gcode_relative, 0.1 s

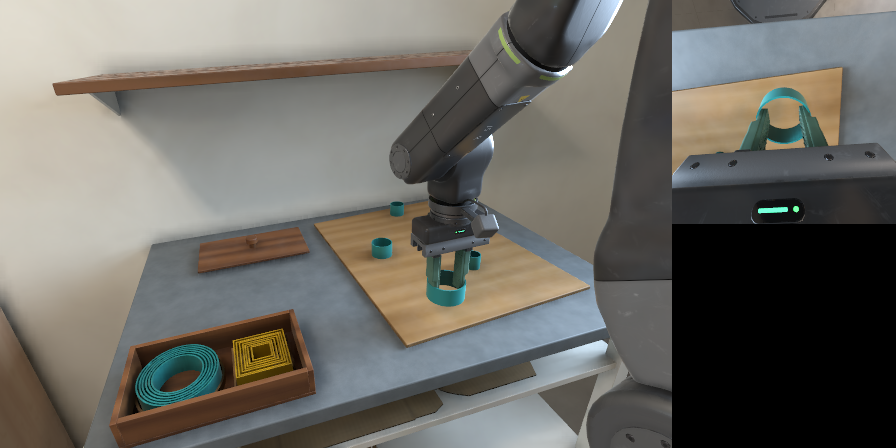R 410 2 76, 0 0 -100, -1 100 0, 36. Base. Camera -43 304 437, 88 -23 -42, -28 -96 -5

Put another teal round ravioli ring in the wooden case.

G91 G1 X-0.3 Y21.6 Z0.2 A0.0 B0.0 C0.0 S37.9
